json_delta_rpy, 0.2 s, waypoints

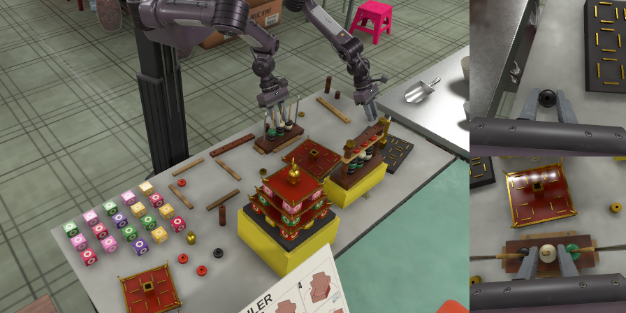R 481 -48 904, 47 -18 -87, -35 -94 1, 31. L 747 249 837, 49 -9 -87, -18 -98 1, 27. Base. Camera 933 -1152 1812, -37 64 -67, 86 50 0

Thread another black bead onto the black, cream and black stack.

{"right": {"position": {"x": -1.3, "y": 0.5, "z": 5.6}, "rotation": {"roll": 0.4, "pitch": -0.2, "yaw": 0.2}}, "left": {"position": {"x": -0.5, "y": -1.0, "z": 4.8}, "rotation": {"roll": 0.0, "pitch": 0.2, "yaw": 0.1}, "grip": 0.00}, "base": {"forward": 0.0, "left": -0.2, "turn_left": 0.0}}
